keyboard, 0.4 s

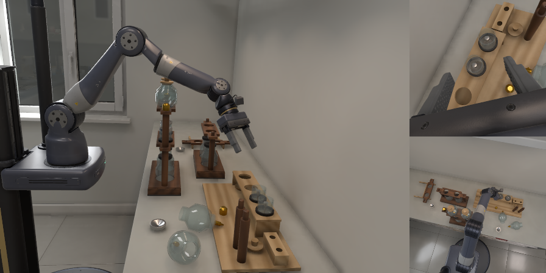R 155 321 1007, 44 77 -46, -71 -1 -70, 74. Base. Camera 1399, 2 28 96, 100 -5 0

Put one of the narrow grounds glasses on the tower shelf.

> d23 f67 s46
